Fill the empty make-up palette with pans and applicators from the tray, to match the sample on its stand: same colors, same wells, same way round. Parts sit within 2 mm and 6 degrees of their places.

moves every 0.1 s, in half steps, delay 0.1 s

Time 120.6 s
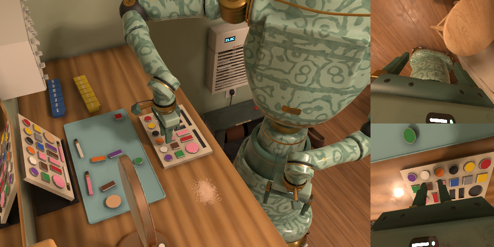C544 R482700432501600500454500589027e460625497 L584744400501600499407501536110e649687431

R423494424500494502500
R423498424500494502500
R423502426498494502500
R423506426498492502500
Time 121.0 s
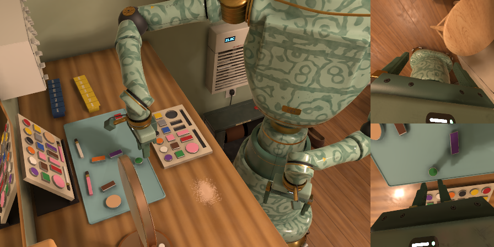C544 R466699416501600501450500587027e461629485 L584744400501600499407501536110e649687431

R427510428500492502500
R432516431500494502500
R439518442498494504500
R454518457498494504500
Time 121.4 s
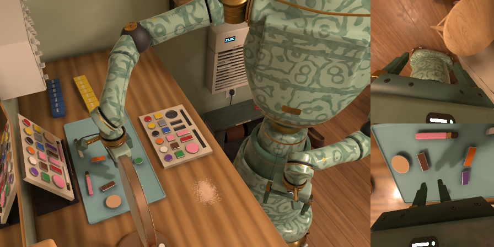C544 R451702401502600501446500584027e466633468 L584744400501600499407501536110e649687431

R471516473500494504500
R485510486
R493504493498498502500
R496502498498498502500
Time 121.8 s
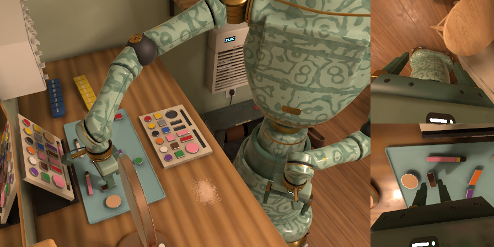C544 R446705395501600500443500582027e469635462 L584744400501600499407501536110e649687431

hold
hold
hold
R502508502
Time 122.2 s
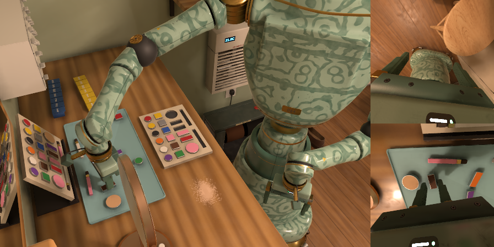C544 R445705395500600500442500582027e469635462 L584744400501600499407501536110e649687431

R502516502
R500518502
R500514500
hold
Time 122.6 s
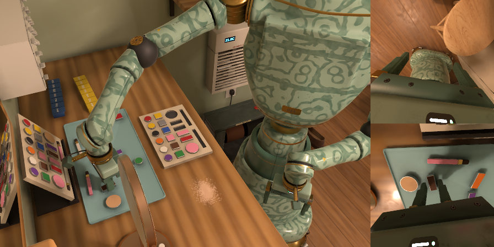C544 R445709395500600500442500582027e470637462 L584744400501600499407501536110e649687431

R502502500
hold
R500500502500500500488
hold
